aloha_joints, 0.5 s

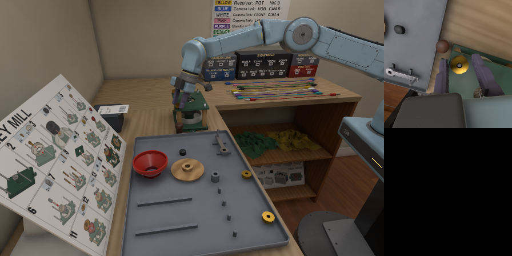R joints 9 67 13 41 -15 69 -69, 815 -20 119, 26 24 -94, 67 -74 0, 36. Torso joints 581. Camera 710 713 451, 8 -86 -50, -100 -9 0
[0.160, 1.172, 0.222, 0.708, -0.266, 1.210, -1.197, 0.51, 0.581]

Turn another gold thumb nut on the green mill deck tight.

[0.200, 1.230, 0.352, 0.596, -0.411, 1.353, -1.409, 0.28, 0.581]
